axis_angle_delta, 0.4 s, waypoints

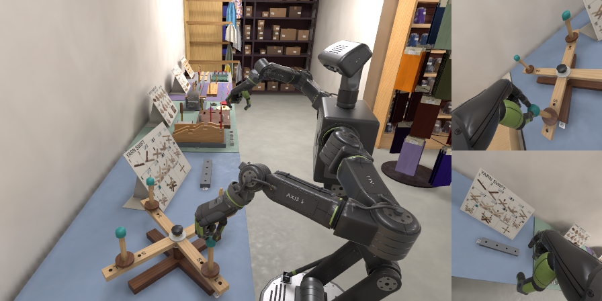R 460 -265 376, 1 1 -100, 100 0 1, 39, tips 15 10 115, 15 84 115, 6 43 74, -10 41 66, -21 39 60. L 364 472 236, 3 1 -100, -96 -26 -3, 2, tips 14 -34 124, 16 -58 125, 6 -44 74, -10 -40 66, -21 -39 59. Base. Camera 171 1056 772, 23 -88 -42, -97 -26 1

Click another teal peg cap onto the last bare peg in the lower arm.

right position: 0.0 0.0 0.0; rotation: 0.06 1.00 0.02 0.1; gripper: 3.9; thumb: 0.0 0.1 -0.1; index: 0.0 0.0 0.0; middle: 0.0 0.0 0.0; little: 0.0 0.0 0.0
left position: -0.2 -0.1 -1.5; rotation: -0.24 0.97 -0.04 1.0; gripper: 0.0; thumb: 0.2 -0.3 0.0; index: 0.0 -0.2 0.0; middle: 0.0 0.0 0.0; ring: 0.0 0.0 0.1; little: 0.1 0.0 0.0
base: 0.0 0.0 0.0
